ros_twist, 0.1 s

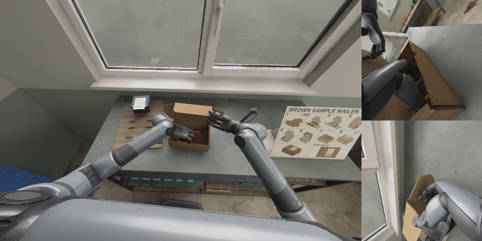R 551 -116 1065, 49 87 7, 41 -16 -90, 45, tips 17 15 124, 26 76 125, 6 77 125, -15 77 121. L 504 28 880, 28 -4 -96, 6 100 -3, 70, tips 16 -3 124, 28 -90 124, 6 -90 125, -16 -90 121. Base. Head 5 52. Camera 122 8 1544, 61 5 -79, 9 -100 0

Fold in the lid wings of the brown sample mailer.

right_twist: {linear: {x: -0.018, y: -0.149, z: 0.045}, angular: {x: 0.27, y: 0.52, z: 0.21}}
right_gripper: {position: 0.045}
right_thumb: {thumb_x: -0.012, thumb_y: 0.010, thumb_z: 0.000}
right_index: {index_x: 0.000, index_y: 0.000, index_z: 0.000}
right_middle: {middle_x: 0.000, middle_y: 0.000, middle_z: 0.000}
right_ring: {ring_x: 0.000, ring_y: 0.000, ring_z: 0.000}
left_twist: {linear: {x: 0.000, y: 0.000, z: 0.000}, angular: {x: 0.00, y: 0.00, z: 0.00}}
left_gripper: {position: 0.071}
left_thumb: {thumb_x: 0.000, thumb_y: 0.000, thumb_z: 0.000}
left_index: {index_x: 0.000, index_y: 0.000, index_z: 0.000}
left_middle: {middle_x: 0.000, middle_y: 0.000, middle_z: 0.000}
left_ring: {ring_x: 0.000, ring_y: 0.000, ring_z: 0.000}
cmd_vel: {linear: {x: 0.000, y: 0.000}, angular: {z: 0.00}}
head: {pan: 0.00, tilt: 0.00}
